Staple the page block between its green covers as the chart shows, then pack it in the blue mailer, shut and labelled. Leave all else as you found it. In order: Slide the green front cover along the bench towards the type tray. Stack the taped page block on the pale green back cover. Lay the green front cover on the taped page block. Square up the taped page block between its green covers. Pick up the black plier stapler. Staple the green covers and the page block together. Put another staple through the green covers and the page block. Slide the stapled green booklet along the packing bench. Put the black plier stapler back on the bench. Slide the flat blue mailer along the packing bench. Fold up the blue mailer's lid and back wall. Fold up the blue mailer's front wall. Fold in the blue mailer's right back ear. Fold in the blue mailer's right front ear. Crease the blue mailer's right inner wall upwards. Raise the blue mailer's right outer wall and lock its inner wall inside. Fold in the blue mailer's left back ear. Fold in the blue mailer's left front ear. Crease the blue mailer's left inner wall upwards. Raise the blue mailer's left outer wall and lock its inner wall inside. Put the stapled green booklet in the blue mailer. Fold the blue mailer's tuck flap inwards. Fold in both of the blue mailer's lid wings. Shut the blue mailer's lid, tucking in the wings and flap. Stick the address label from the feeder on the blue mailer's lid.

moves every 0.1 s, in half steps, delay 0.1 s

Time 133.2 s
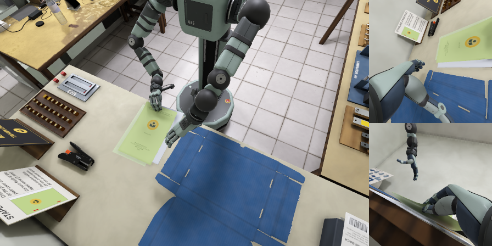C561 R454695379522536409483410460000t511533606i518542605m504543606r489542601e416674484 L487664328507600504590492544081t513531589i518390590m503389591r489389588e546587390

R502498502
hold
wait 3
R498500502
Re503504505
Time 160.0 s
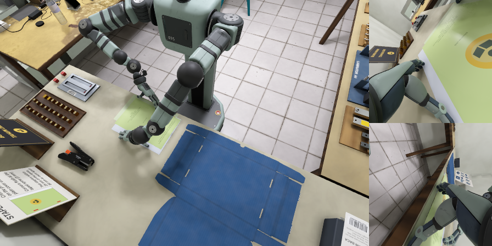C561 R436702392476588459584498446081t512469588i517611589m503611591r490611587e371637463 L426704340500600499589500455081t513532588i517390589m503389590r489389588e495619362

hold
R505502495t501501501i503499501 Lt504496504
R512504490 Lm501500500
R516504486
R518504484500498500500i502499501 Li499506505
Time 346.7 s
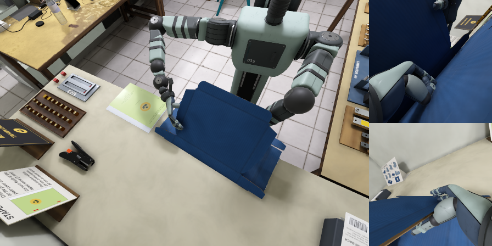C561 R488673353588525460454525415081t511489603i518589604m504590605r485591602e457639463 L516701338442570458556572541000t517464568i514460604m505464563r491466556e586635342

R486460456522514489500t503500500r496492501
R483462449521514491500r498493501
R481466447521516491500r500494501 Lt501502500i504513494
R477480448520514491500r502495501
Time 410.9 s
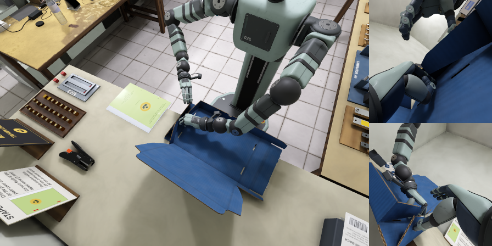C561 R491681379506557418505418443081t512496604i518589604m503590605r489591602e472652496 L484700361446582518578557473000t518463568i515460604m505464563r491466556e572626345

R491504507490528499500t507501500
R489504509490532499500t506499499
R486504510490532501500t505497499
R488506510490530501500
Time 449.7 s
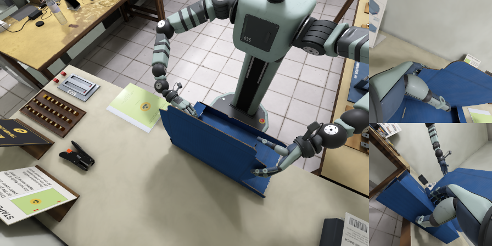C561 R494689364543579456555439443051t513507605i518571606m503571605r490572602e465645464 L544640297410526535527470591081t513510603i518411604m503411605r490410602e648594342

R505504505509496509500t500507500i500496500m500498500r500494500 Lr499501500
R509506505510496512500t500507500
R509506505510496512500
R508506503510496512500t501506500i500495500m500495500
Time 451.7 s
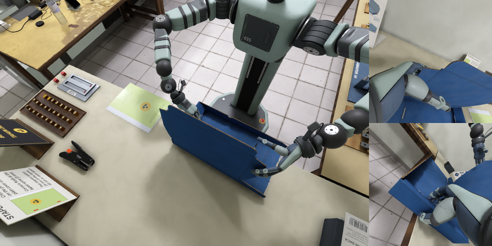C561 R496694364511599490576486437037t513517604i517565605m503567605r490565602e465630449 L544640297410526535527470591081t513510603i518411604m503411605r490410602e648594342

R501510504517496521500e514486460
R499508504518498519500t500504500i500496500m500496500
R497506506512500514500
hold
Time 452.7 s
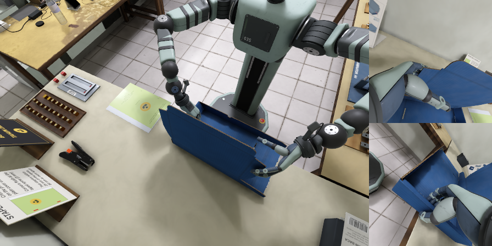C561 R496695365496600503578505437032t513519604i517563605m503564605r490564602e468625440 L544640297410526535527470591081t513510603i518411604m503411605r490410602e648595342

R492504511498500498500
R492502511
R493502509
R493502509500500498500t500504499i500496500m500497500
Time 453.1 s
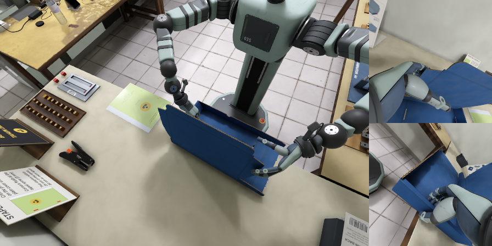C561 R494696366497600502578504437032t513519604i517562605m503564605r490564602e467625442 L544640297410526535527470591081t513510603i518411604m503411605r490410602e648595342

R493500509497500493500
R495498507491500489500
R497494506490500488500t501504500m500497500
R497492506490500488500t501506499i500495499m500496499r500499500
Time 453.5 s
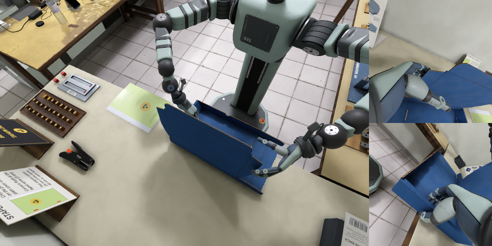C561 R493695367501600499578499438031t513519604i517562605m503563605r490564602e466626445 L544640297410526535527470591081t513510603i518411604m503411605r490410602e648595342

R497492506490500488500t501508499
R497492506491500489500t501511498i500494499m500495499
R497494504495500493500t501512498i500494499r500499500
Rt501513497i500493499m500494499
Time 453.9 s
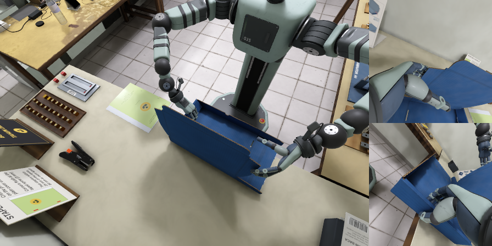C561 R493694368509599492578488438032t513518604i518561605m503564606r490564602e464628450 L544640297410526535527470591081t513510603i518411604m503411605r490410602e648595342

hold
Rt502514497i500492499m500493498r500498500
Rt502515496i500491498m500492497
hold
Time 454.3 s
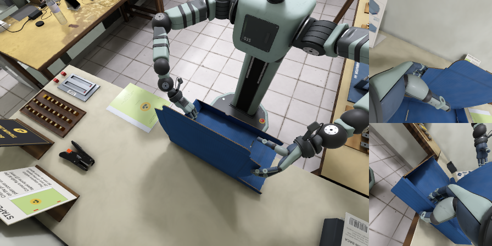C561 R493694368510599492578487438030t513520604i518561606m503564606r490563602e464628450 L544640297410526535527470591081t513510603i518411604m503411605r490410602e648595342

Rt502517495i499490497m500492497r500498500
Rt502518495i499490498m500493498r500498500
Rt502517495i499490498m500493499r500498500
Rt502517495i500489498m500493499r500497500
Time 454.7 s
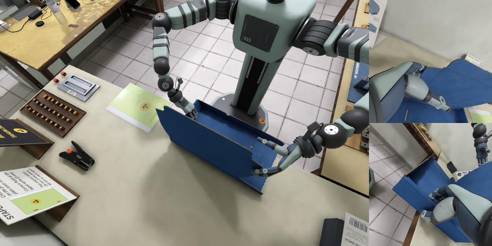C561 R493694368510599492578487438022t513524603i517558605m503560605r490561602e464628450 L544640297410526535527470591081t513510603i518411604m503411605r490410602e648595342

Rt502517494i500488497m500492498
Rt502518494i500488497m501492498r500497500
R500498502t502519493i499487496m501491497r500497499 Lr499500501
R500496502t502521492i499486496m500491497r500497499
Rt502523491i499485495m500490497r500497499
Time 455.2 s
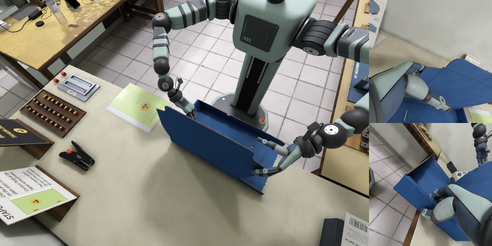C561 R493694368510599492578487438017t513527603i517555605m504557605r490558602e464628450 L544640297410526535527470591081t513510603i518411604m503411605r489409602e648595342

Rt503524490 Lr500501500
Rt503525489
Rt503526488i500484494m500490496
L513498494r500501500
Rt503527488m500489496 L532498476
L545498464
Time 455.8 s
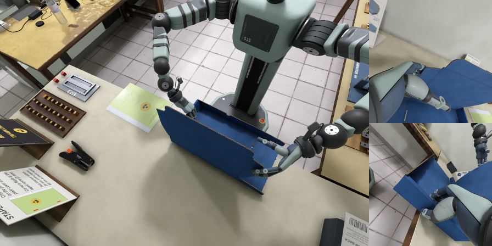C561 R492694368510599492578487438016t513527603i517555605m503557605r489558602e464628450 L545640296410526535527470591081t513510603i518411604m503411605r489410602e649595342

L550500461
L540500471492504503500
R499500504 L525502491479510505500
L513504508471514506500
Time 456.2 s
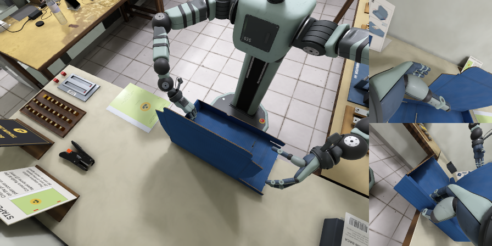C561 R493694368510599492578487438016t513527603i517555605m503556605r489557602e464628450 L554640288410526536529472592081t513510603i518411604m503411605r489410602e653598343

L508506513469516506500
L508506513469516506500
R500498502 L510506512467516505500
L510506512467516505500
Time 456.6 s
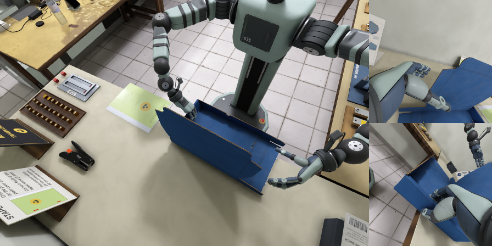C561 R493694368510599492578487438016t513527603i517555605m503556605r489557602e464628450 L557642290413531539540494592081t513510603i518411604m503411605r489410602e654602343

L508504513469518506500
L508504513469518506500
L509504511469516508500
Ri499483494m501488495 L509504511469516508500
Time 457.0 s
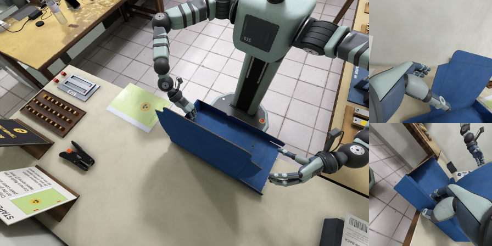C561 R492694368510599492578487438016t513527603i517555605m503556605r489557602e464628450 L559644292418538542552520583081t513510603i518411604m503411605r489410602e654606341

L510504514469516506500
L510506516467516505500
L508504513467516505500
L508504513469518506500
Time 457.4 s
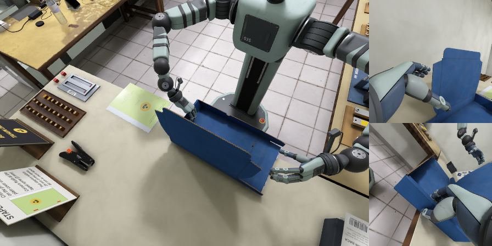C561 R493694368510599492578487438016t513527603i516555605m503556605r489557602e464628450 L561645294420543542559539571081t513510603i518411604m503411605r489410602e653608340

L508504513469518506500
L508506513469516506500
L508504513469516506500
L510504514469518506500
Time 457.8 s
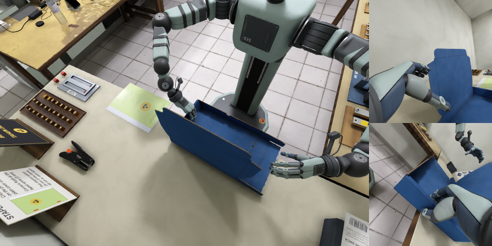C561 R492694368510599492578487438016t513527603i516555605m503556605r489557602e464628450 L563647296423550541564557552081t513510603i518411604m503411605r489410602e651611338

L510504516469518508500
L508504515469516508500
L508504515467516505500
L508504513467516505500
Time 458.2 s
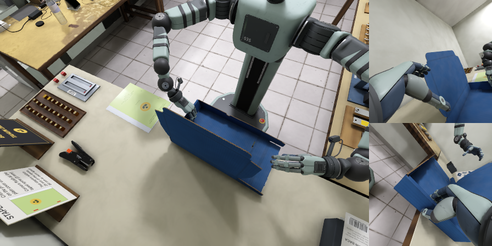C561 R493694368510599492578487438016t513527603i516555605m503556605r489557602e464628450 L565648298426555538566570528081t513510603i518411604m503411605r489410602e648615336

L508506513469518506500
L508506515469518506500
L508506515469516506500e494520497
L510504516469516506500e498518500
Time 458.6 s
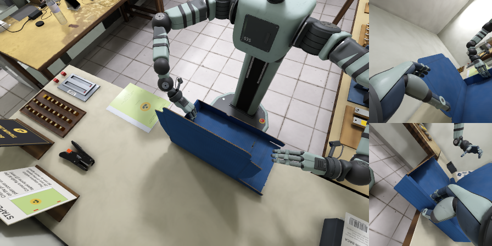C561 R492694368510599492578487438016t513527603i516555605m503556605r489557602e464628450 L567650300428561533564577499081t513510603i518411604m503411605r489410602e645619335

L510504516469516506500e498516500
L497506522473514502500e498498502
L475512531485506494500e498464502
L460514541494498487500e497438504
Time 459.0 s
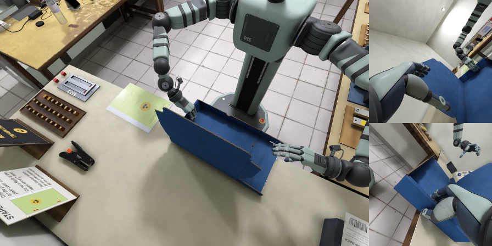C561 R493694368510599492578487438016t513527603i516555605m503556605r489557601e464628450 L568652302429564528561576478081t513510603i518411604m503411605r489410602e645620335

L455516544496496485500e493440505
L446522553495494481500e481436503
L432530563493494477500e456428500
L425532570491494475500e439428500
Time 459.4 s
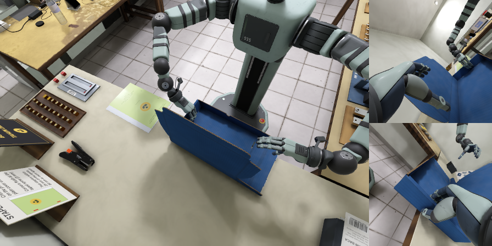C561 R493694368510599492578487438016t513527603i516555605m503556605r489557601e464628450 L556658313437574522571567477081t513510603i518411604m503411605r489410602e641603336

L423534572491494475500e431440500
L423534572491492475500
L425534570491492475500
L425532570491494477500
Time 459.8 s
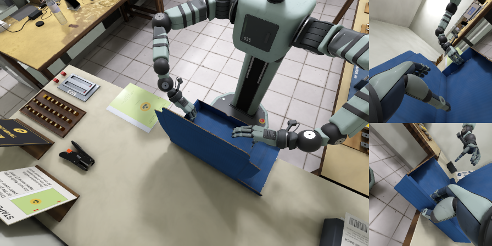C561 R492694368511599492578487438016t513527603i516555605m503556605r489557601e464628450 L542665326450585516582552477081t513510603i518411604m503411605r489410602e630593336

L428532567493494479500
L453520546496496485500
hold
Rt502526488m501488494r500499500
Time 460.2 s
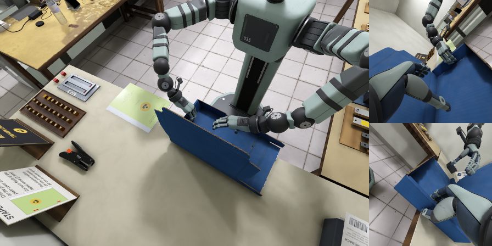C561 R492694368511599492578486438016t513527603i516555605m503556605r489557601e464628450 L528672339464593509590537478081t513510603i518411604m503411605r489410602e613586339

L504498499
hold
Lt512493502i501495498m500498500r500499500
Lt538470498i502488494m500488498r500494498
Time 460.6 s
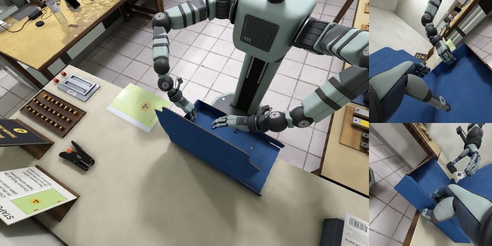C561 R492694368510599492578487438016t513527603i516555605m503556605r489557602e464628450 L529672338464593510590538478081t513510603i518411604m503411605r489410602e613587338

Lt549445484i503476485m500474491r499490496
Lt534428467i503477484m500469485r497477487
Lt502431461i503482484m501475484r496474482
L502498502t485454471m501488490
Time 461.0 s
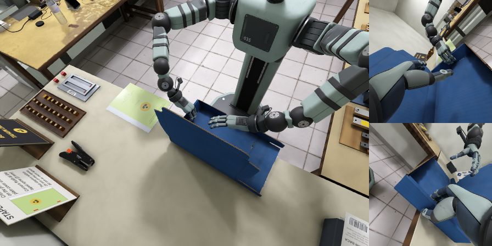C561 R492694368510599492578487438016t513527603i516554605m503556605r489557602e464628450 L529672338464593510590538478061t564460590i521388591m503385597r488398597e613587338

L502498502498500500500t485479487i501496495m500494494
Lt493496500i498504504m500502502r500499499
Lt496509508i493526518m499528516r501517513
Lt490522512i492555522m500572510r503556517
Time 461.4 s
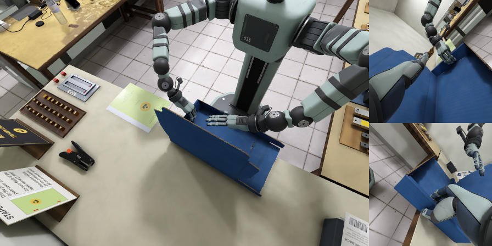C561 R492694368510599492578487438016t513527603i516554605m503556605r489557602e464628450 L529672338464593509590537478026t552416563i522383586m504373587r485379583e613586339

Lt480533507i495564513m501583476r505580489
Lt472537498i499548501m502556458r505565460
Lt479526493i501522497
Lt487514496m501503487
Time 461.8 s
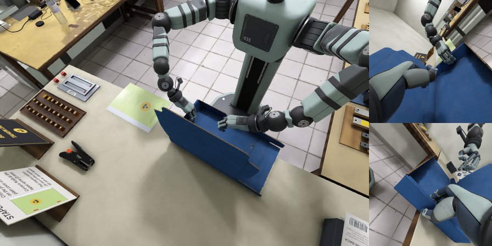C561 R492694368510599492578487438016t513527603i516554605m503556605r489557602e464628450 L529672338464593509590537478000t527452572i514456606m505462569r491465569e613586339

Lt495505497i500501500
L497502504t498501498r500499496
L480520511500500498500t499501499
L460540523t499501499
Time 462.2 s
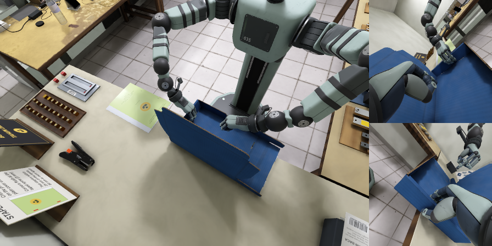C561 R492694368510599492578487438016t513527603i516554605m503556605r489557602e464628450 L529672339464593509590537478000t520462569i514459605m505463563r491467558e612586339

L449552529499500496500
L447554531499500496500t499500498
L449552531499500496500
L454550528499498496500t499500499
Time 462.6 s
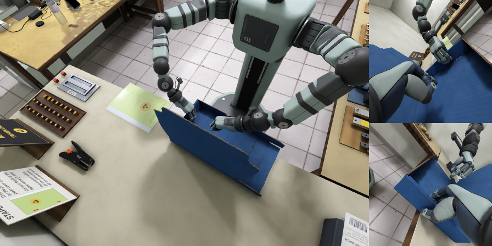C561 R492694368511599492578486438016t513527603i516554605m503556605r489557602e464628450 L517684345467594509591534477000t518463568i514459605m505463563r491466555e597595337

L471548520
L491548507
L500548500
L504544501
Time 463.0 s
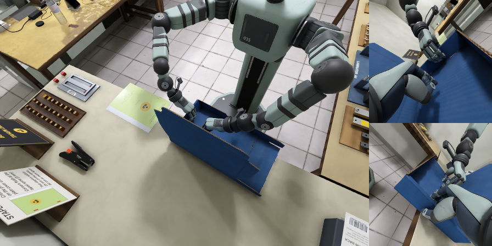C561 R492694368511599491578486438016t513527603i516554605m503556605r489557602e464628450 L512694348469595508592532478000t518463567i514459605m505463563r491466555e591601337

L504528503
hold
hold
L504508501
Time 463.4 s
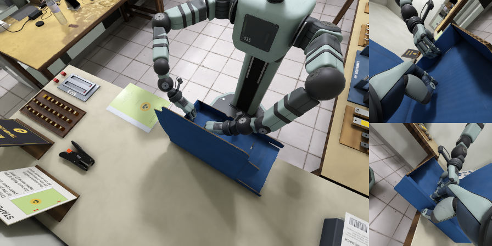C561 R492694368510599492578487438016t512527604i516554605m503555604r489557602e464628450 L512699348468594508592533478000t518463567i514460605m505463563r491466555e589606337

L504512501
L504518501
L504522501
R502492500498500500500i501484494r500497499 L504524501
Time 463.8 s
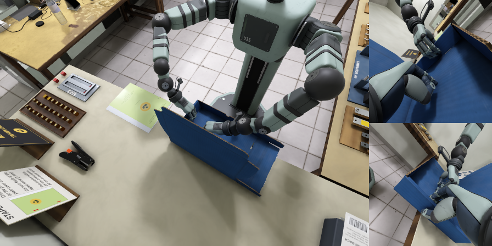C561 R492695368510599492578487438015t512526604i516554605m503555604r489557602e464629450 L512699348467594508591534478000t518463567i515460604m505463563r491466555e589607336

L506526501
hold
hold
R497490504499502496500 Li499497501
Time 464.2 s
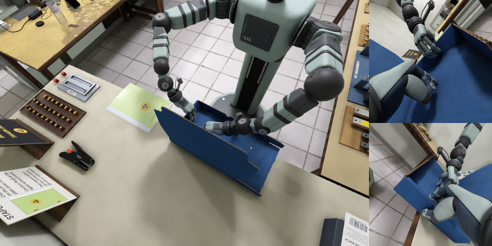C561 R492694368511599491577486438015t512526604i518553605m504554604r489555601e464629450 L511699348466594508591535478000t518463567i515461604m505463563r491466555e589608336

R493488507495504493500 L508530501
R489488509495504493500t504529487i499484494m500488496 L506532501
R486490510495502493500 Li499497501
R489492507497502495500
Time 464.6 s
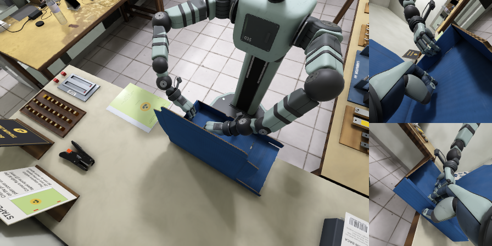C561 R492693369515598487576480438013t511528603i518553605m503554605r489556601e463630453 L511700348466594508591535478000t518463567i514460605m505463563r491466555e589608336

Ri499482493m501487494r501497500
R495494503
L508532499
hold
Rt506526488i498483493m500487494r500496499 Li500499500
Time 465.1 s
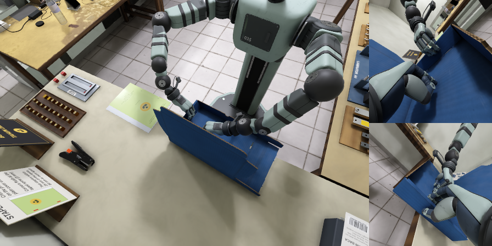C561 R491693369516598486575479438012t511529603i519553605m504554605r490556602e463630454 L511700348465593509591536478000t518463567i514459605m505463563r491466555e589608336

L506532499
hold
Rt507527487 Li500502499
R493494505498502498500 Li500501500
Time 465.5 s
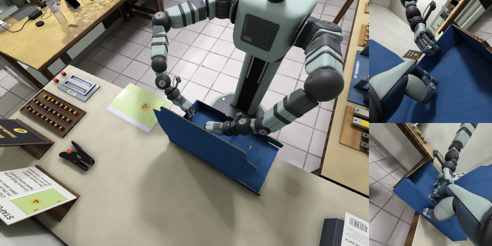C561 R491693369516598486575478438012t511529603i518553605m503554605r490556602e463630454 L511700348465593509591536478000t518463567i514458605m505463563r491466555e589608336

R491492507497502493500
R491490507495500491500 Li500502500
R491490507495500493500 Li500502499
hold
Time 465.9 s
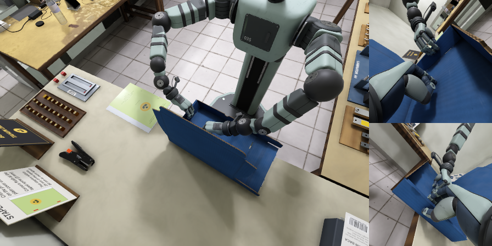C561 R490692370521596483574473439011t512529603i518552605m503553605r490555602e463631456 L511700348465593509591536478000t518463567i514457605m505463563r491466555e589609336

R495496503498502498500t507527487i498482493m501487494r500496499
hold
hold
R495496503
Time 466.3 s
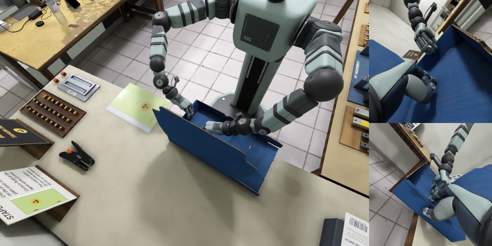C561 R490692370522596482574471439011t512529604i515552605m504553605r490555602e463631457 L511700348465593509591536478000t518463567i514457605m505463563r491466555e589609336

Li501504499
Li501505499
hold
R495496503502502502500t506522491i502486495m500491496r500497499 Li501506498
R498498500507502509500t502508498i501495499m500497499r500499500 L508532499i501506498
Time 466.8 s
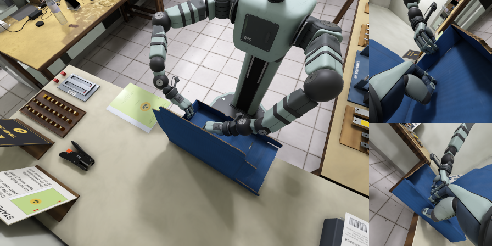C561 R490692370521596482574472439011t512529604i516552605m503553605r490554602e463631457 L511700348465593509591536478000t518463567i514458605m505463563r491466555e589609336

R500500498514502516500t500499500i499500500m501500500r500501500e503488478
R505504497518502519500i498501500m500501500 Li500506498
R505508495517500521500t500501499i499499499m500499499r500499500 L510534497
R505512495517500521500i500499499r500499500 L510534497
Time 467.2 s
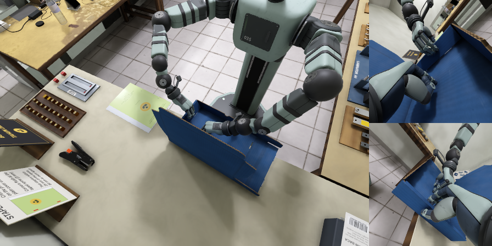C561 R491692369511599490576485436016t511525604i515554606m504555605r489556602e463629453 L511700348465593508591536478000t518463567i514459605m505463563r491466555e589609336

R503514494518500519500t500501500i500501500m500501500r500502500
R503516496518500519500t500497499i500505500m500505500r500506500 Li501506498
R503518496517500521500t501495500i501507500m500507501r500507500 L510536497
R505518497517500521500t501495500i502506500m500507501
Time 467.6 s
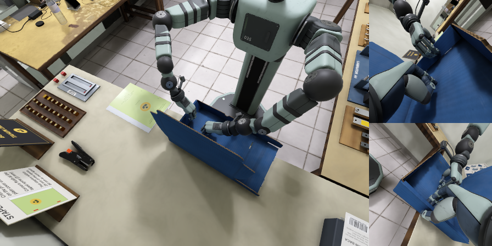C561 R492694369497600502577504436023t511523604i515557605m504558605r489559602e465625445 L511700348465593509591536478000t518463567i514459605m505463563r491466555e588609336

R505514497516500518500t501497500i503504500r500501500
R502508498510500512500t501499500m500502500r500499500
Ri502500500
Ri501500500r500500501 Li501507498
